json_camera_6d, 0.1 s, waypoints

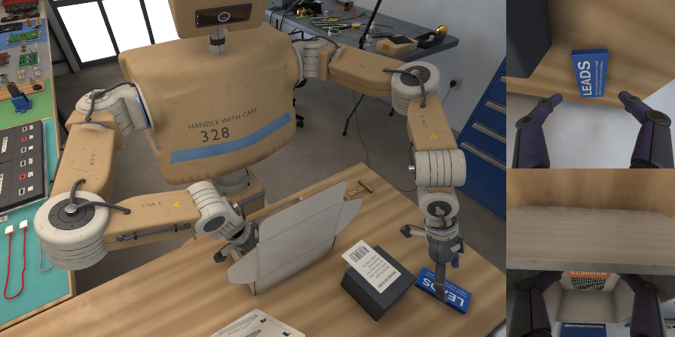R 28 220 758, 39 51 77, -49 -59 64, 65, tips 0 -44 146, 0 38 146. L 455 257 661, 38 84 40, 64 -54 54, 87, tips 0 52 146, 0 -52 147. Base. Camera 717, -3 -72 -69
{"right": {"position": [0.028, 0.220, 0.758], "rotation": [-0.777, 0.629, -0.019, -0.493, -0.588, 0.641], "gripper": 0.065, "thumb": [0.000, -0.044, 0.146], "index": [0.000, 0.038, 0.146]}, "left": {"position": [0.455, 0.257, 0.661], "rotation": [-0.668, -0.051, 0.742, 0.642, -0.544, 0.540], "gripper": 0.087, "thumb": [0.000, 0.052, 0.146], "index": [0.000, -0.052, 0.147]}, "base": [0.000, 0.000, 0.000]}

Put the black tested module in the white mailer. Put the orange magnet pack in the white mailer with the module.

{"right": {"position": [0.028, 0.220, 0.758], "rotation": [-0.776, 0.631, -0.014, -0.492, -0.591, 0.639], "gripper": 0.067, "thumb": [0.000, -0.046, 0.146], "index": [0.000, 0.040, 0.146]}, "left": {"position": [0.456, 0.271, 0.675], "rotation": [-0.665, -0.050, 0.745, 0.644, -0.543, 0.539], "gripper": 0.066, "thumb": [0.000, 0.041, 0.146], "index": [0.000, -0.041, 0.147]}, "base": [0.001, 0.000, -0.001]}
